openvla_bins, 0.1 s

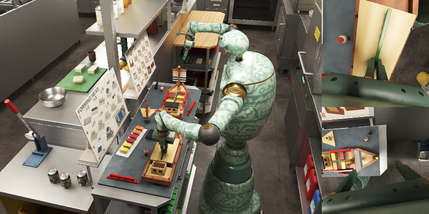R 169 -376 2132, -24 79 57, 8 -57 82, 110. L 18 235 1599, 2 82 57, 97 13 -23, 7. Base. Camera 2081, -2 -82 -57

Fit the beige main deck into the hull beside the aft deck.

128 128 128 128 128 128 255 128 129 128 128 128 128 0 128 128 128
